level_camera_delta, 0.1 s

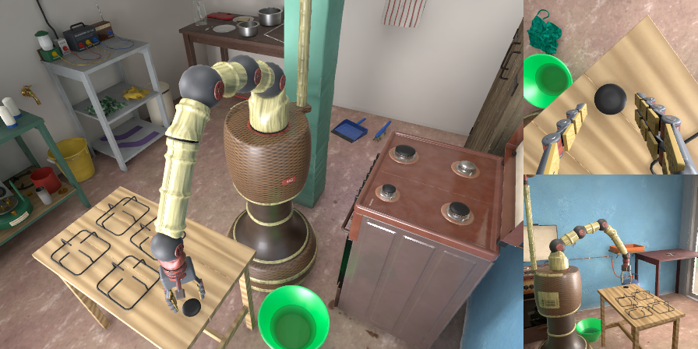R -275 953 504, 0 100 0, -94 0 -35, 73. Base. Camera 1658, -3 66 75, 100 4 0

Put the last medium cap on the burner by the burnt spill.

R500510501 B500500500
